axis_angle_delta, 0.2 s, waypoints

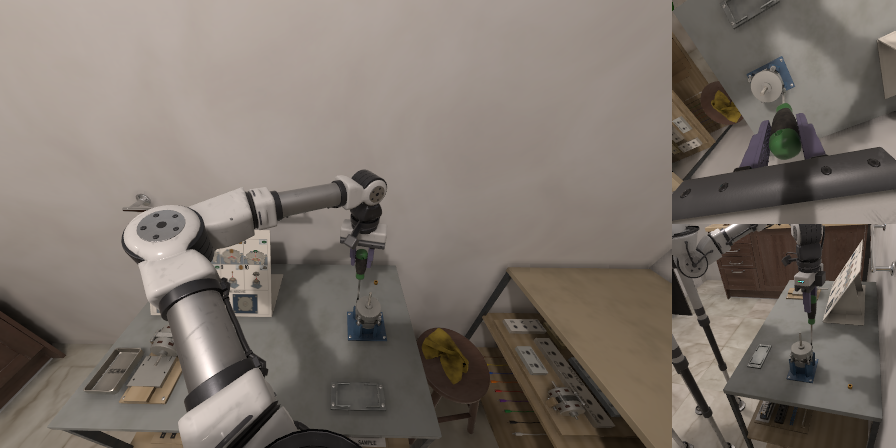R 668 -190 269, -1 0 -100, 44 90 0, 33. Base. Camera 255 -20 714, 79 -19 -58, -23 -97 0

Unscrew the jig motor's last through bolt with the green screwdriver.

position: 0.0 0.1 -0.1; rotation: 0.01 -0.01 1.00 31.0; gripper: 2.4
base: -0.1 0.0 0.0
